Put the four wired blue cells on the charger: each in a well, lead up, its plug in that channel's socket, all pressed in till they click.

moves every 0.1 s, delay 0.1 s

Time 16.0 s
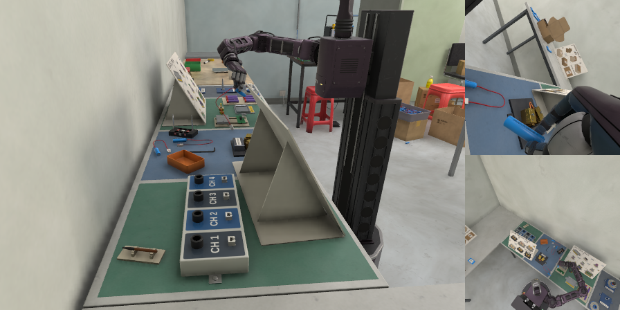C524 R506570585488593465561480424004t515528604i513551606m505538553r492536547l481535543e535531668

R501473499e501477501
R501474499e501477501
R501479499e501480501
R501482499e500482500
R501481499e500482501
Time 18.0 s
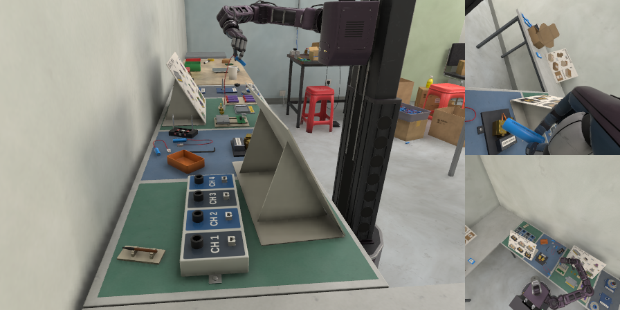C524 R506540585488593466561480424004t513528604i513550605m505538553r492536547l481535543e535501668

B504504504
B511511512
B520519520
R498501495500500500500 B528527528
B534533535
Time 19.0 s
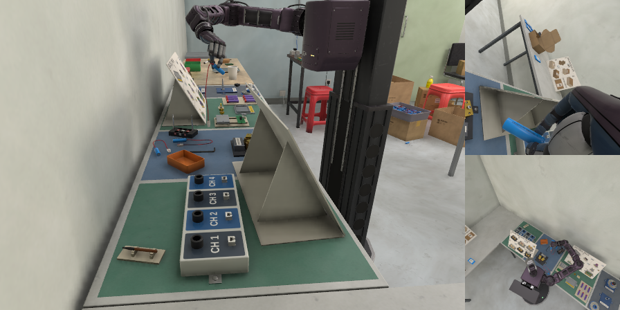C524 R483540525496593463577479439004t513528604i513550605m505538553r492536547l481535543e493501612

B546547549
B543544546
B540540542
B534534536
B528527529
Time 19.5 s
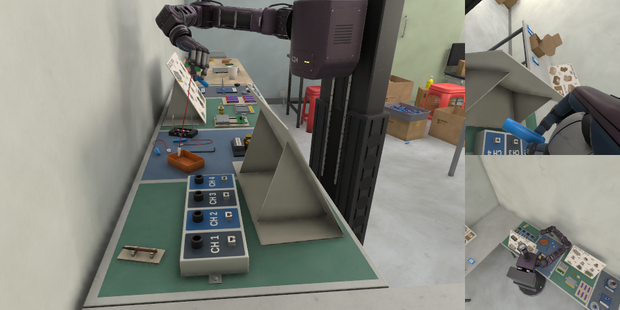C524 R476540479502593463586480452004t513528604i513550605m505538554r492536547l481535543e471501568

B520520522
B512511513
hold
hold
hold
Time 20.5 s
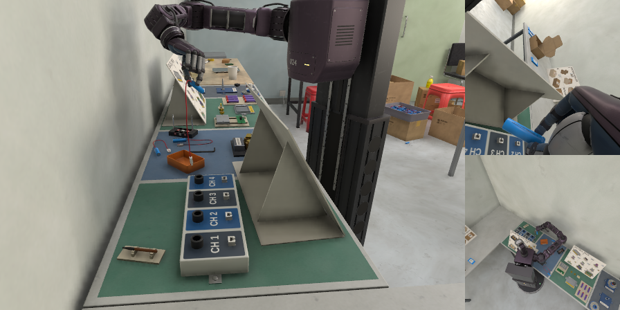C524 R475540467503593463587479456004t513528604i513550605m505538554r492536547l481535543e467501555

hold
R506504506497496504500
R512510513493492508500
R520516522490488513500
R524519527489486515500
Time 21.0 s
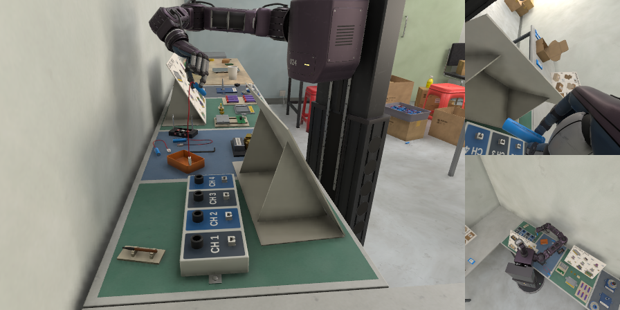C524 R479543472498590456593485466004t513528604i513550605m505538554r492536547l481535543e468503561

R525521529490487515500
R522520526491489512500t501510497i502490496
R518517521494492508500t501512497i502489496m500500499
R514513516497496505500t501514495i502487495
R508507509t501509498i501493498l501500499
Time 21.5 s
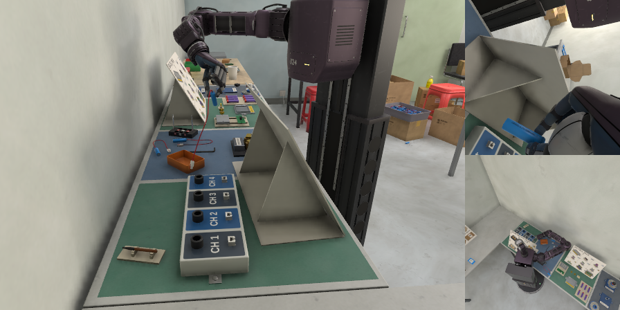C524 R488552484490582443598500483003t513528605i513549605m505538553r492536547l481535543e473508575

R504502504l501500500
R501500500501499499500
Rm500500501
hold
hold
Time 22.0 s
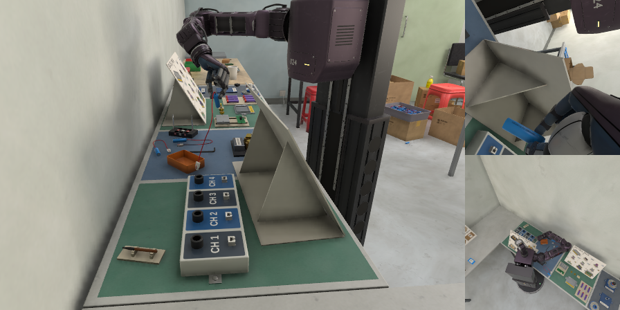C524 R489553485491582443599500483004t513528605i513550605m505538553r492536547l482535543e473508576

hold
hold
hold
hold
hold
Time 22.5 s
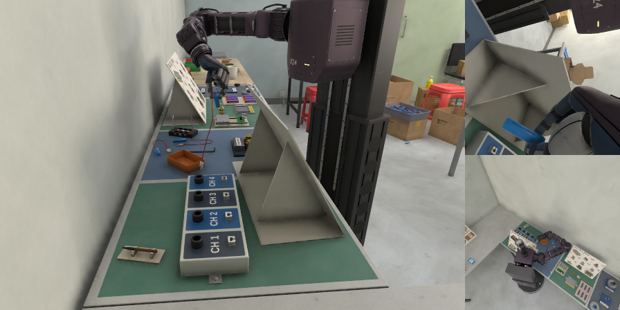C524 R489553485491582444599500483004t513528605i513550605m505538553r492536547l482535543e473508576

hold
hold
hold
hold
hold
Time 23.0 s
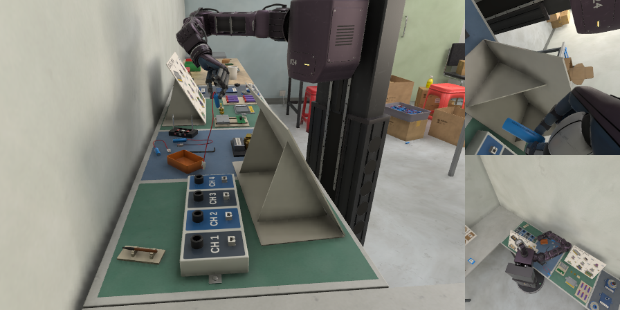C524 R489553485491582444599500483004t513528605i513550605m505538553r492536547l482535543e473508576

hold
hold
hold
hold
hold
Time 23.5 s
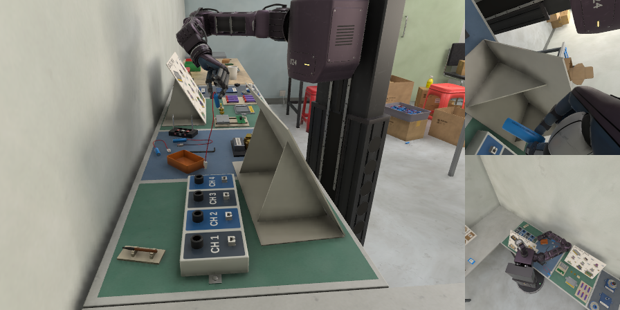C524 R489553485491582444599500483004t513528605i513550605m505538553r492536547l482535543e473508576

hold
hold
hold
hold
hold
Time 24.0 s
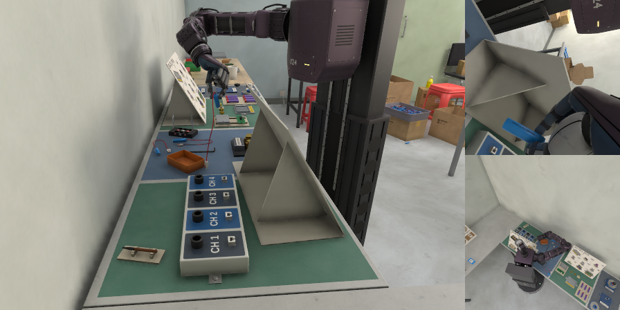C524 R489553485491582444599500483004t513528605i513550605m505538553r492536547l482535543e473508576

hold
hold
hold
hold
hold
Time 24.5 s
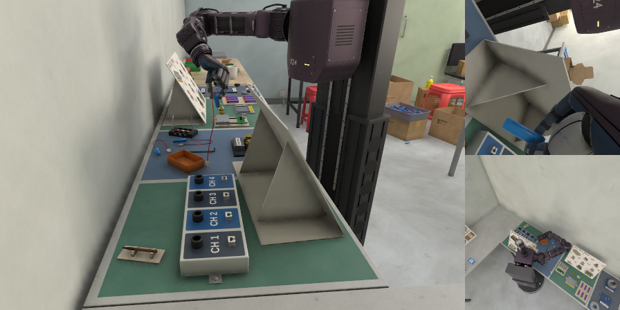C524 R489553485491582444599500483004t513528605i513550605m505538553r492536547l482535543e473508576

hold
hold
hold
hold
hold
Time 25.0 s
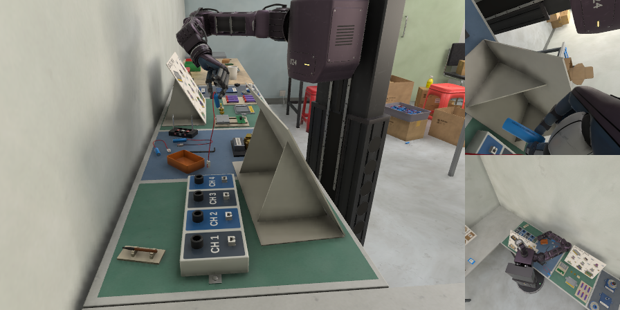C524 R489553485491582444599500483004t513528605i513550605m505538553r492536547l482535543e473508576

hold
hold
hold
hold
hold
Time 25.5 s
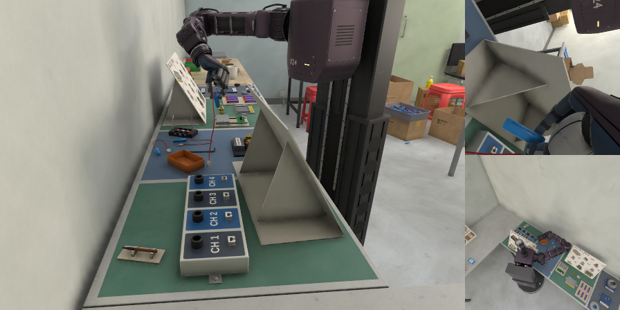C524 R489553485491582444599500483004t513528605i513550605m505538553r492536547l482535543e473508576

hold
hold
hold
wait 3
R502500501
R506501509
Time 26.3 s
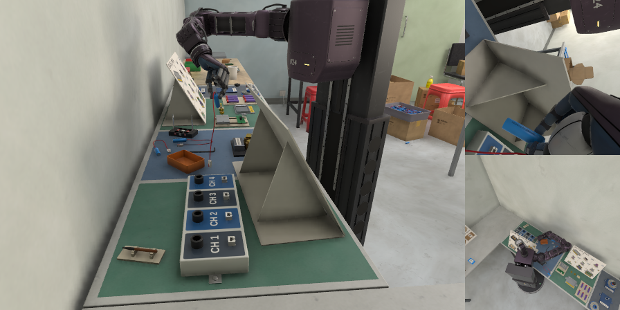C524 R489553485491582444599500483004t513528605i513550605m505538553r492536547l482535543e473508576

R509503519
R512508526
R512514525
R507520508498499501500
R498523488496498501500
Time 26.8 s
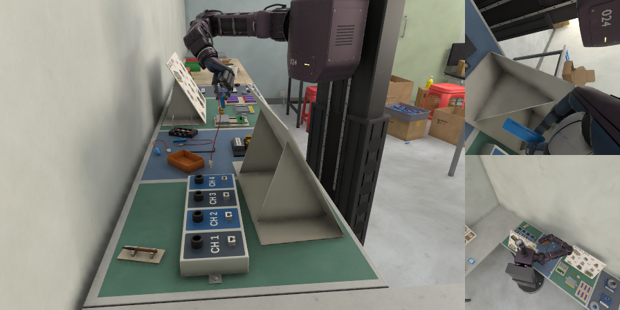C524 R493558494490581443599500484004t513528605i513550605m505538553r492536547l482535543e478511585

R491525469493496501500
R487524461489495502500t502510497i501491497
R486522458485493503500t502511496i501490496
R486519459483492503500t502513496i502488496m500500499
R486518460482492503500t501515495i502486495
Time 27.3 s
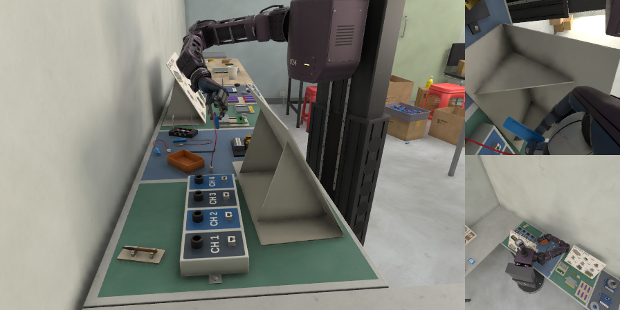C524 R486570474496566425600501495003t514528605i513550605m505538553r492536547l482535543e472522571

R487516460481492503500t501516494i502485494
R486518458481492503500t501518493i503483493
R485519456482492503500
R486521458486494502500
R488522462491497502500
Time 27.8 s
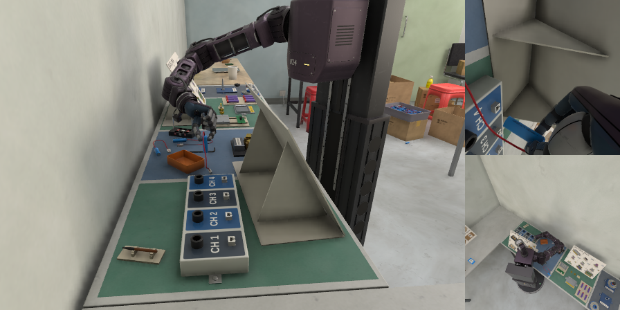C524 R480578455504544410600504507002t514529604i513550605m505538553r492536547l482535543e472538552

R492521472496499501500
R495519482
R498511491
R499504497
Rt500512496i502488496l500500499
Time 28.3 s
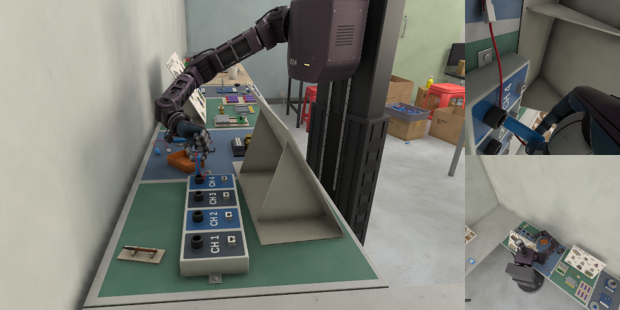C524 R477586447505541409600505508002t514529604i513550605m505538553r492536547l482535543e474544542

Rt500507498i501493498
hold
R502501499498500501500l500500501
R503503498495500501500m500500501
R503504498494500501500
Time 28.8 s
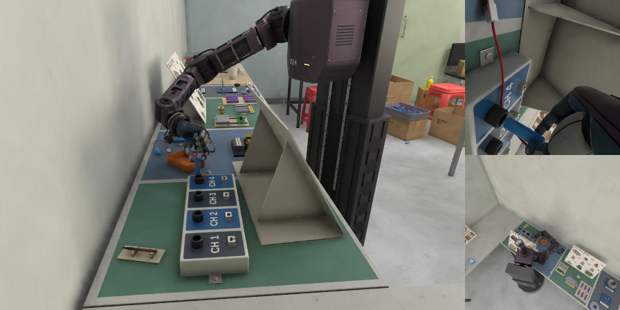C524 R477586446505538408600506508004t514528605i513550605m505538553r492536547l482535543e475545542

R502505499
R501504499
R501505499
R501505500
R501506500
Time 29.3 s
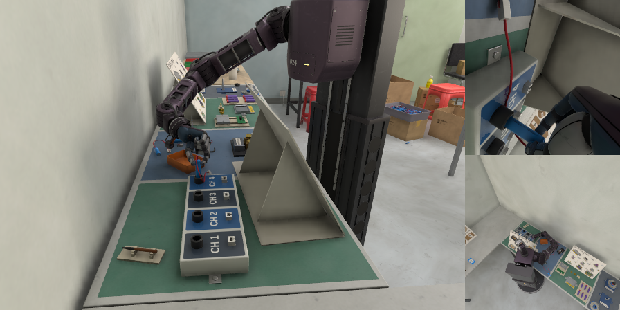C524 R478588446505535406599507507003t514528605i513550605m505538553r492536547l482535543e476547541

R501505500
Rt501510497i502490497
Rt501512496i502488496
Rt502513496i503486495m500500499
Rt501508497i501492497l500500499
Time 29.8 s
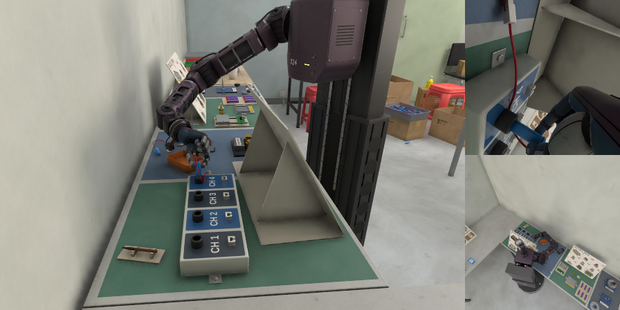C524 R478590446505535407600507507003t513529604i513550605m505538553r492536547l482535543e477548541

Rt501506498i501494498
Rt500502499i500498499m500500501l501500500
R501499499t500499500i500501500m500500501l500500501
R501498499t500497500i500503500
R501497500t500496500i500504500
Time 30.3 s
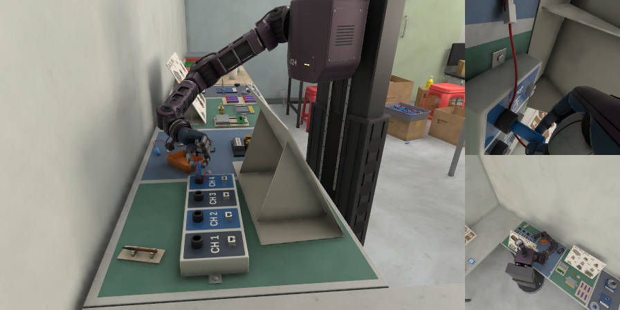C524 R478590446505535407600507507006t514527604i513552605m505538553r492536547l481535543e476548541

R501494500i499503500
R502491500m500500502r500499502l501499502
R502489500t499499500m500499505r500498503l500499502
R501489500m500500504r500498505l501498504
R501492500m500501504r500500504l500499503
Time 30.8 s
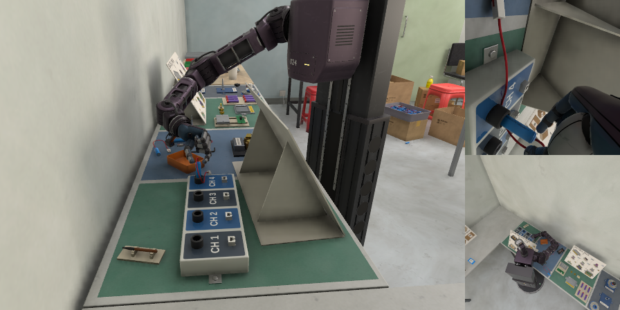C524 R478586446504535407599507507010t513524604i513556605m505537557r492534550l482534546e475546543

Rm500501503r500500502l500500502
Rm500500502r500500502l500500501
Rm500500502l500500501
Rr500500502
R502499499t500505500i501494500m500499502r500499502l501499502
R502499498
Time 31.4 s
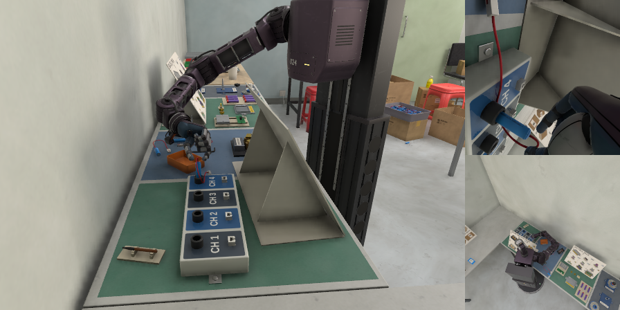C524 R478585446505535407600507507009t513524604i513555606m506537561r492534554l482533549e475546543

Ri501494500
Rt500504500i500496500
R501500499t500503499i500496499
Rt501514495i502485494m500500499r500501498l500501499
R501502499t500504499i501494498m499500500r500501500l500501500
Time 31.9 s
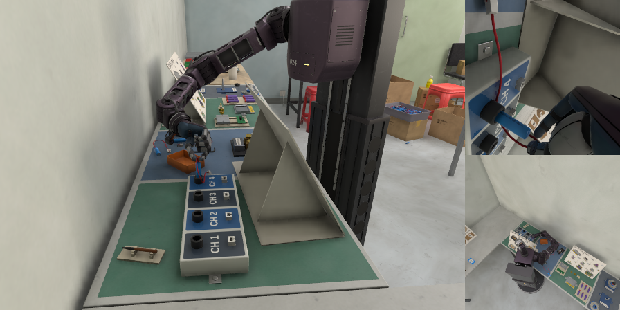C524 R478585446505535407599507507000t513532603i514545604m506537562r492534555l482533550e475546542

R501504500t501511496i502488495m500500498r500500498l500500498
R501506500t502519491i504481490m500500497r500500498l500500498
R501507500t503520491i504480490
R501508499t502516493i503485492m500500497r500500498l501500498
R501509500t503513494i503487493m500500497r500500498
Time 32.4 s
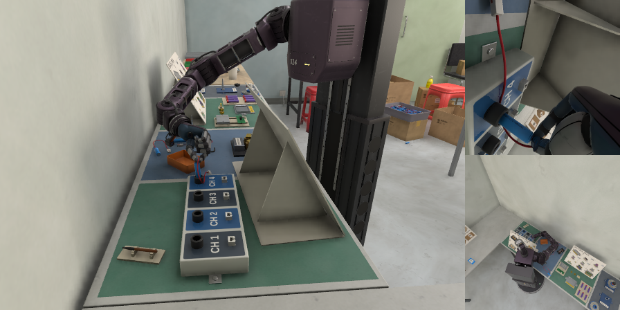C524 R478586446505535406599507507000t511536602i515541603m505537558r492534552l482533547e476547542

R501510500t503511495i502488494r500500498l501500498
R500511500t504509497i502490496m500500497r500500498l500500498
R500512499t504507498i501492497r500500498
Rt503506498i500493497m500500498r499500498l500500498
Rt503504499i500495498m500501498r499501498
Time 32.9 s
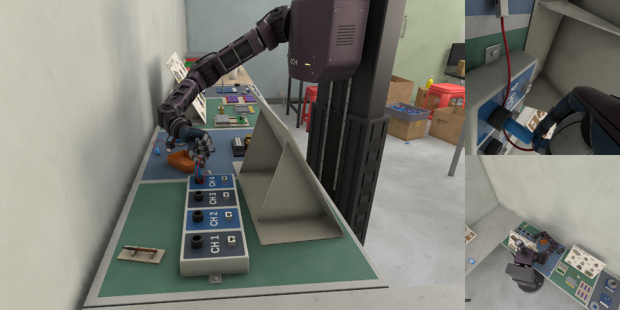C524 R478588446505534406599507508000t509536602i514542604m505537554r492534549l482533545e476548541

R498508500t504502500i501497499l500501499
Rt504500500i501498499m500501500
Rt504499501i500499500m500500501r500501500
Rt504498501i500499500m500499502r500501501l500500501
R499506500i500499500m500500502r500500501
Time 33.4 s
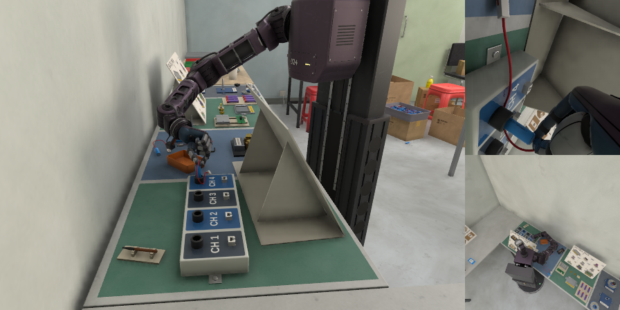C524 R478588446505534406599507508000t509535603i514543605m505537554r492535548l482534544e476548541

R500501499500500500500t504494501i500504500m500500502r500500503
R501497499t504489502i499511501m500498504r500500503l500499504e497495502
R501496499t504486502i499514501m500498504r500499503
R500495500t503486502m500499504r500500502l500500503
R499494502t502486502r500500502l500500502
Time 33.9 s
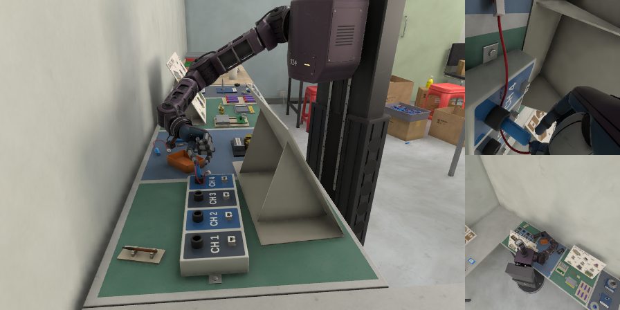C524 R479587446505534406599507508005t512529603i513556606m505536559r492534552l482533548e476547542

R498490505t501486501m500500502r500500502
R500484510t500497500m500500502
R501480514t500502500r500500501l501500501
R501480515t499504500m500501501r500500501
R501484513
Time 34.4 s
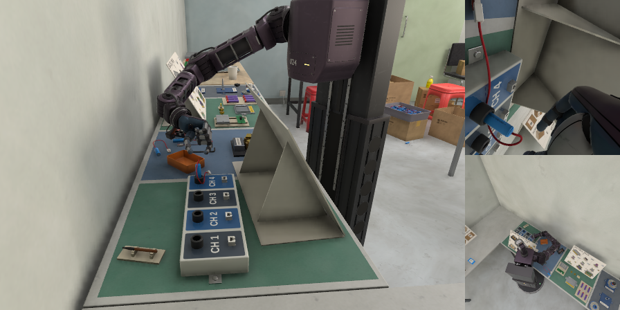C524 R478579451505534406599507507015t513519605i513558606m505536562r492534554l482533550e474542549

R500491507
R501496502r500499501
hold
hold
R501492511
R502484525
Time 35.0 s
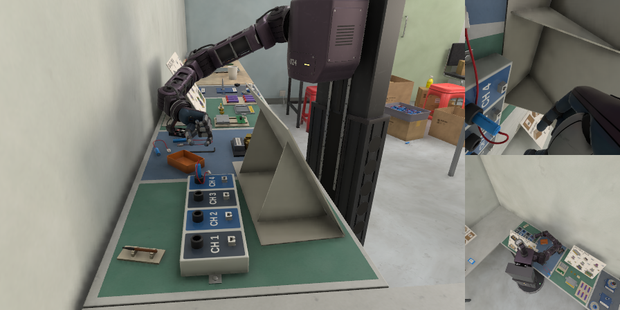C524 R478577453505534406599507508014t512521605i513558606m505537562r492533556l482533550e473540552

R505480542
R508483552500501500500
R510487559501502498500
R512490562503504497500
R513494564505507494500
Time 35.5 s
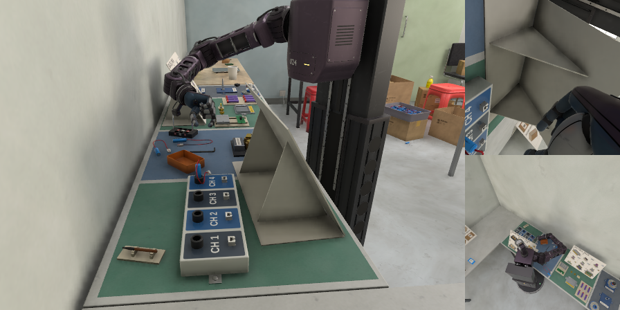C524 R481569477503535406600506505014t512521605i513558606m505537562r492533556l482533550e479532578

R514496564507509493500
R514499563509511491500
R514500563510513490500
R514502563512515489500
R514503563514516488500
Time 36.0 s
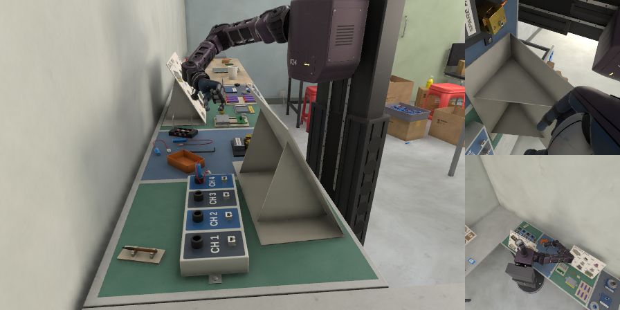C524 R487568509491548413599493486014t512521605i513558606m505537562r492533556l482533550e496516603

R514505562515517488500
R514506561516518488500
R514507561518519488500e540462516
R514508561519520488500e538463511
R513508559520520489500
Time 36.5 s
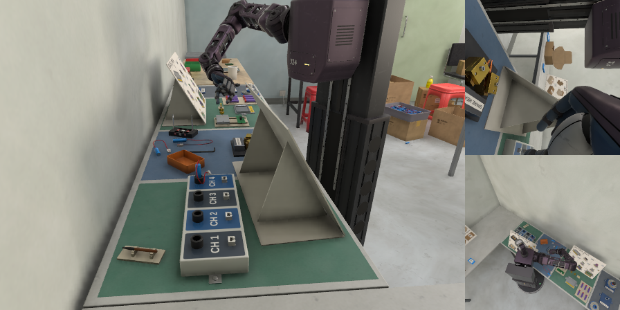C524 R493571541479572434586482452014t512521605i513558606m505537562r492533556l482533550e516496614

R513510560521520489500
R512512559523521489500
R512513558523522490500
R512514556524522491500
R512515553523522492500
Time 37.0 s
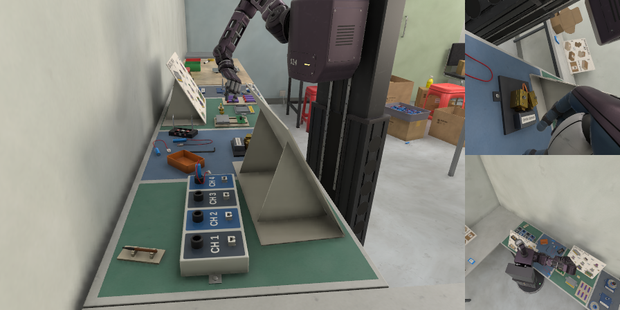C524 R499578572477594474559493420014t512521605i513558606m505537562r492533556l482533550e526481613

R510514545520519494500
R507512535516515496500
R504507520510508498500
hold
hold
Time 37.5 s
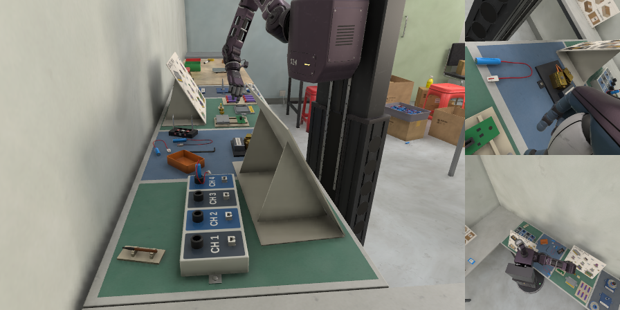C524 R503583591481598505538512408014t512521605i513558606m505537562r492533556l482533550e526477611

hold
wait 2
R499500498
hold
R499500498
hold
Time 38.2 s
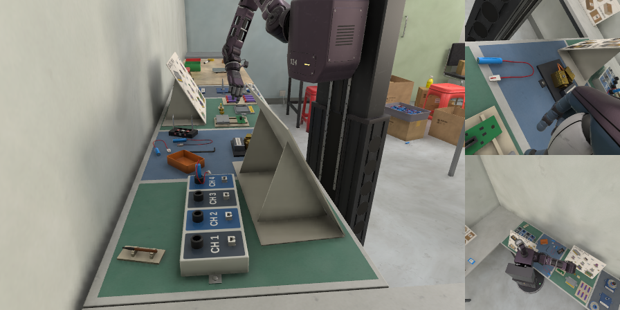C524 R503584591481598505538512408014t512521605i513558606m505537562r492533556l482533550e526477611

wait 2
B501502505
B502504514
B504508524
B506511533
B507515543
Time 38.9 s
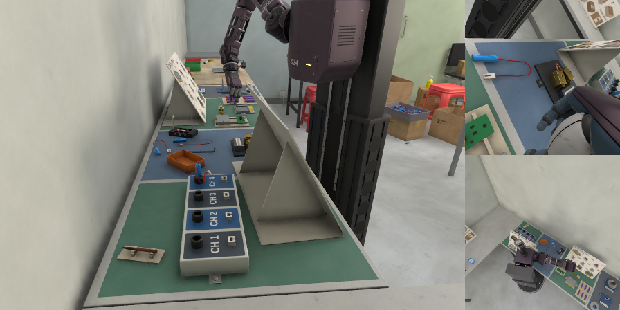C524 R499584583481598504544512411014t512521605i513558606m505537562r492533556l482533550e520477604

B508517551
B509520559
B511523566
B511525572
B512526576
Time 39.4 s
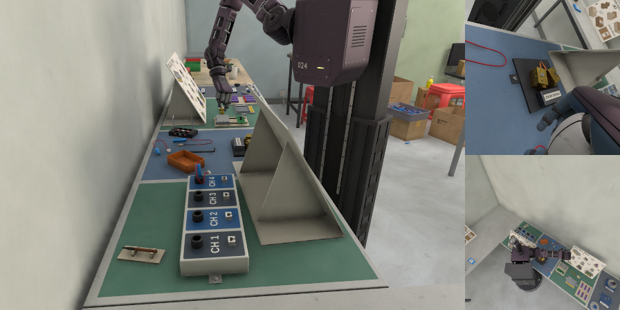C524 R488584555481598500560512421014t512521605i513558606m505537562r492533556l482533550e503477577

B512527580
B513528582
B512529583
B512528582
B512528581
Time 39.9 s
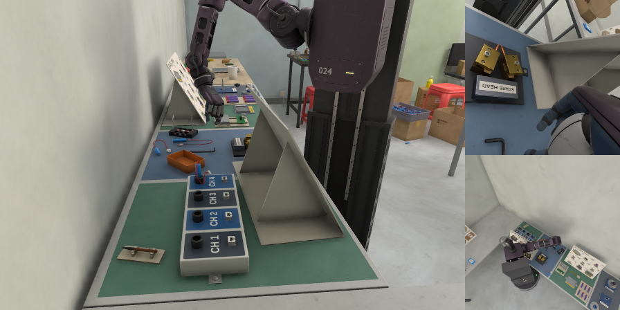C524 R483584511482598495581512442014t512521605i513558606m505537562r492533556l482533550e491477536

B512527579
B512526574
B511524570
B510521563
R500500500500501500500 B509519557
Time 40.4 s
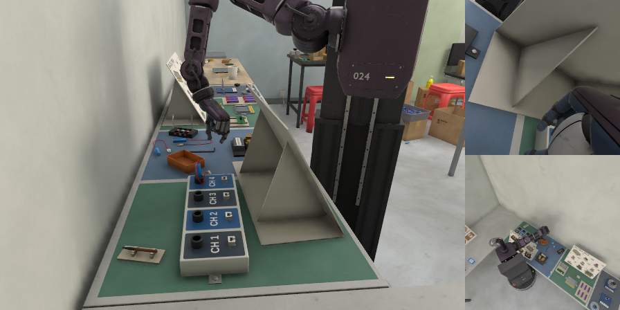C524 R491584468484598490594512469014t512521605i513558606m505537562r492533556l482533550e490477498

B508516549
B506514540
B505511531
B504507520
B502503510
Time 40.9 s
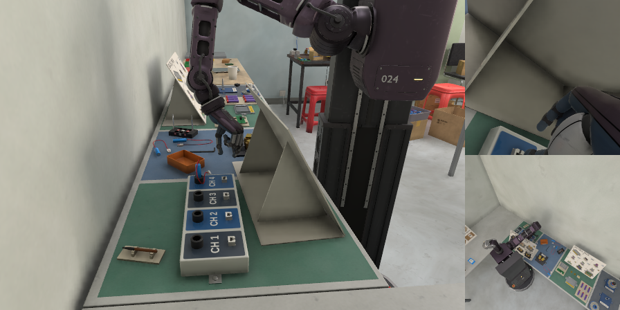C524 R499584450485598488597512480014t512521605i513558606m505537562r492533556l482533550e494477479

hold
hold
R502499500
hold
hold
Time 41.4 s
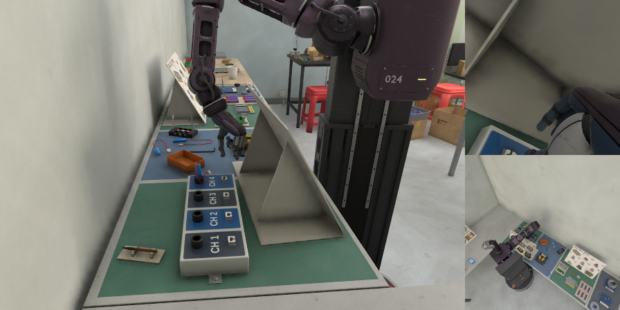C524 R499584449486598487598512481014t512521605i513558606m505537562r492533556l482533550e494477478

hold
R499500501501501501500
R493504508503505504500
R484509517506510507500
R475515528509514511500
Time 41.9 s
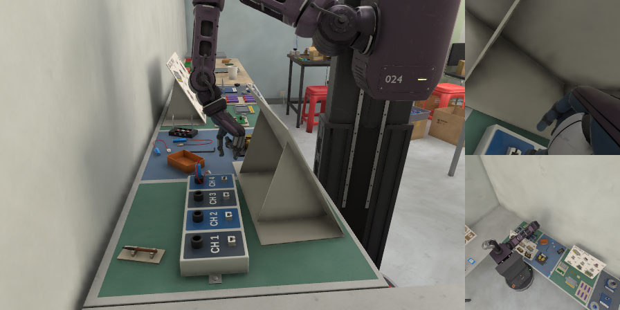C524 R496585452480598492595517476014t512521605i513558606m505537562r492533556l482533550e494476478

R470520535511516513500
R471522534509514511500
R475523529506509508500
R483522520503504504500
R491520514
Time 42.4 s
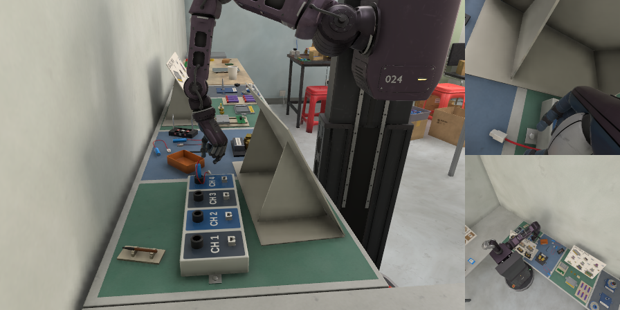C524 R482596468466594509585535461014t512521605i513558606m505537562r492533556l482533550e492483479

R497512506
hold
hold
hold
R503509503501500502500
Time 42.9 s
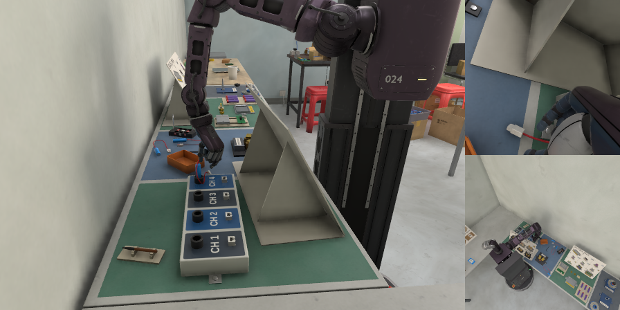C524 R481599469466593510585535461014t512521605i513558606m505537562r492533556l482533550e491486479

R505518506501500503500
R505522505
R503519502
R501511500
hold
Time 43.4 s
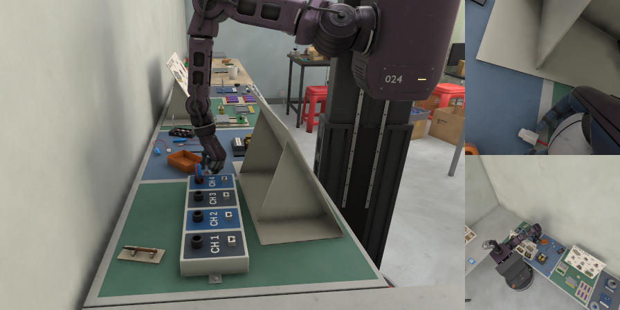C524 R482608471463593510584538461014t512521605i513558606m505537562r492533556l482533550e489493479

hold
Rt500505500i500494500
hold
Rt500505500i500493500
Rt500505500i500493500
Rt500505500i500493500
